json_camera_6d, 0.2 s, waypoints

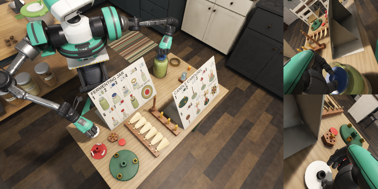R -312 215 1055, 1 57 82, 90 35 -25, 34, tips 15 22 124, 21 71 126, 4 72 125, -12 72 122, -27 74 109. L 140 -284 1215, 0 57 82, 42 -74 52, 5, tips 16 -33 124, 16 -60 125, 6 -45 62, -10 -43 56, -22 -42 51. Base. Camera 1040, -1 -57 -82
{"right": {"position": [-0.312, 0.215, 1.055], "rotation": [0.429, -0.746, 0.510, 0.903, 0.347, -0.252], "gripper": 0.034, "thumb": [0.015, 0.022, 0.124], "index": [0.021, 0.071, 0.126], "middle": [0.004, 0.072, 0.125], "ring": [-0.012, 0.072, 0.122], "little": [-0.027, 0.074, 0.109]}, "left": {"position": [0.140, -0.284, 1.215], "rotation": [-0.905, -0.348, 0.244, 0.425, -0.744, 0.516], "gripper": 0.005, "thumb": [0.016, -0.033, 0.124], "index": [0.016, -0.060, 0.125], "middle": [0.006, -0.045, 0.062], "ring": [-0.010, -0.043, 0.056], "little": [-0.022, -0.042, 0.051]}, "base": [0.000, 0.000, 0.000]}

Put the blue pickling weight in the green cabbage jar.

{"right": {"position": [-0.312, 0.215, 1.055], "rotation": [0.429, -0.746, 0.510, 0.903, 0.347, -0.252], "gripper": 0.034, "thumb": [0.015, 0.023, 0.124], "index": [0.021, 0.070, 0.126], "middle": [0.004, 0.071, 0.125], "ring": [-0.012, 0.071, 0.122], "little": [-0.027, 0.074, 0.109]}, "left": {"position": [0.140, -0.278, 1.224], "rotation": [-0.906, -0.346, 0.245, 0.424, -0.744, 0.516], "gripper": 0.000, "thumb": [0.017, -0.044, 0.120], "index": [0.017, -0.049, 0.121], "middle": [0.006, -0.045, 0.063], "ring": [-0.010, -0.043, 0.056], "little": [-0.021, -0.042, 0.051]}, "base": [0.000, 0.000, 0.000]}
